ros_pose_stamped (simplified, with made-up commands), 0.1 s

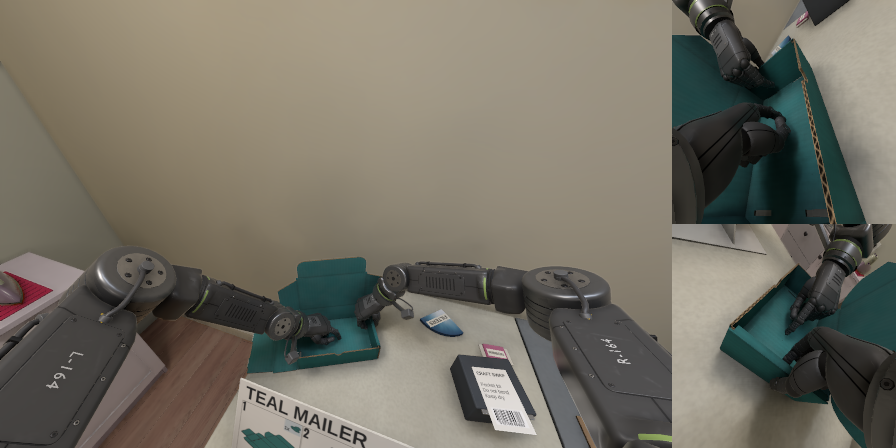R 510 -141 835, 0 -15 -99, 1 99 -15, 5, tips 12 25 105, 14 48 104, 5 38 50, -8 36 48, -18 34 44. L 490 -3 807, 2 -6 -100, -37 93 -7, 0, tips 28 -66 79, 24 -89 103, 5 -34 54, -8 -32 49, -19 -32 46. Base. Camera 138 -7 1449, 83 -8 -55, -10 -100 0
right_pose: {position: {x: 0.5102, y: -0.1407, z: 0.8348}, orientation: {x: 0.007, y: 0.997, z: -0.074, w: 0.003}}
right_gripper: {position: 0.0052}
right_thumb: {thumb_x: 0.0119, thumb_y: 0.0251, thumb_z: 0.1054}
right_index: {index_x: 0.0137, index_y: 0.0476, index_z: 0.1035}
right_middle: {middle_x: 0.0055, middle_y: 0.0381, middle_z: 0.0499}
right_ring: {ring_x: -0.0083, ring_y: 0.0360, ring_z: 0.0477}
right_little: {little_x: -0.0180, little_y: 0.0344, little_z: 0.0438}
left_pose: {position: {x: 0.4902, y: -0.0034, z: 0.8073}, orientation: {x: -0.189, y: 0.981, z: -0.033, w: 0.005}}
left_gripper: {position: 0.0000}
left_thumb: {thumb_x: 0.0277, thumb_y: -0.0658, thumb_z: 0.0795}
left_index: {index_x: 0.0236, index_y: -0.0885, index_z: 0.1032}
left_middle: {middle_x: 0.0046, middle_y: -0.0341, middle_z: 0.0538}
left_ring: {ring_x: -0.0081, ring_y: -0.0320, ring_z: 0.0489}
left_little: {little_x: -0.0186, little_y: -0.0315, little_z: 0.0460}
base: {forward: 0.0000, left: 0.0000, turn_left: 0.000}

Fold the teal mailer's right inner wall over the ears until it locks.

right_pose: {position: {x: 0.5085, y: -0.1449, z: 0.8245}, orientation: {x: 0.008, y: 0.998, z: -0.069, w: -0.003}}
right_gripper: {position: 0.0003}
right_thumb: {thumb_x: 0.0130, thumb_y: 0.0366, thumb_z: 0.1025}
right_index: {index_x: 0.0137, index_y: 0.0480, index_z: 0.1035}
right_middle: {middle_x: 0.0059, middle_y: 0.0373, middle_z: 0.0536}
right_ring: {ring_x: -0.0083, ring_y: 0.0359, ring_z: 0.0481}
right_little: {little_x: -0.0177, little_y: 0.0343, little_z: 0.0440}
left_pose: {position: {x: 0.4902, y: -0.0018, z: 0.7995}, orientation: {x: -0.187, y: 0.982, z: -0.016, w: 0.003}}
left_thumb: {thumb_x: 0.0281, thumb_y: -0.0655, thumb_z: 0.0800}
left_index: {index_x: 0.0228, index_y: -0.0772, index_z: 0.1053}
left_middle: {middle_x: 0.0046, middle_y: -0.0341, middle_z: 0.0537}
left_ring: {ring_x: -0.0081, ring_y: -0.0320, ring_z: 0.0488}
left_little: {little_x: -0.0184, little_y: -0.0319, little_z: 0.0466}
